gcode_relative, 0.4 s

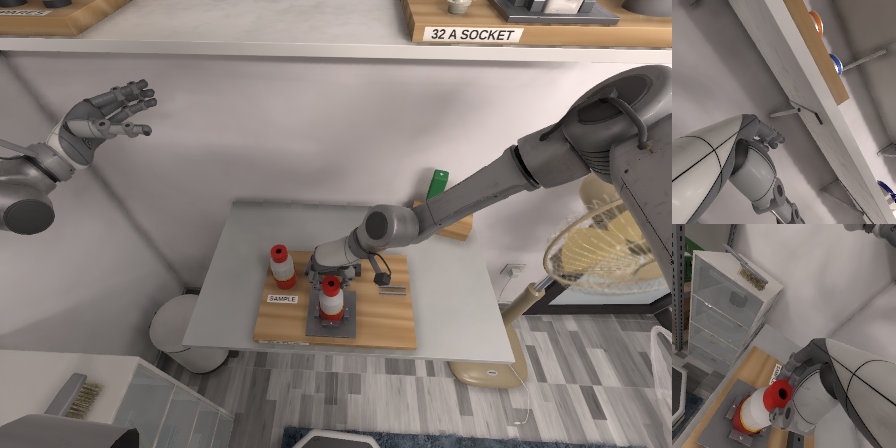R 475 58 184, -1 -1 -100, 2 100 -1, 35, tips 14 25 134, 25 76 135, 7 75 135, -11 47 60. L 583 395 541, 43 -90 10, -90 -43 -3, 104, tips 9 10 133, 25 -112 135, 7 -113 135, -11 -113 131. Camera 131 9 818, 64 7 -77, 11 -99 0

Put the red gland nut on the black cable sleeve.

T1 G91 G1 X2.4 Y-0.1 Z0.6 A0.5 B-0.1 C-50.2 S19.4
T1 M100 (thumb) -0.1 0.2 1.0
T2 G91 G1 X0.4 Y0.8 Z-0.4
